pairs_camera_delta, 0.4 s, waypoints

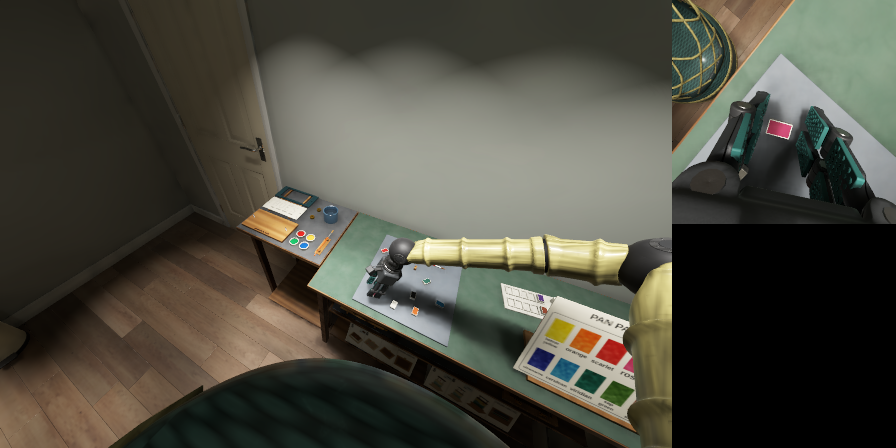R 147 244 858, -27 68 68, 9 -68 73, 42. Camera 830, 0 -72 -69

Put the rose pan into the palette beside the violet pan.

position x=+0 y=+15 z=+15 rotation rx=+0.2 ry=-0.1 rz=+0.1
